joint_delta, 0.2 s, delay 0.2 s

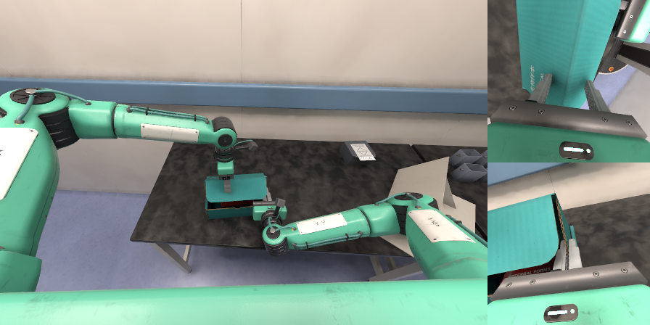R joints 50 34 -106 118 -34 -90 107, 512 -94 118, 97 3 -25, 2 -100 -4, 3. L joints 93 23 -108 103 95 -74 -9, 510 46 190, -12 0 -99, -99 -6 12, 60. Torso joints 739. Base. Head -1 49. Camera 134 -2 727, 66 -2 -75, -3 -100 0

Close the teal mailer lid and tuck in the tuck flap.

R498499504501501496502532 L497501499499502501498499 B500500500
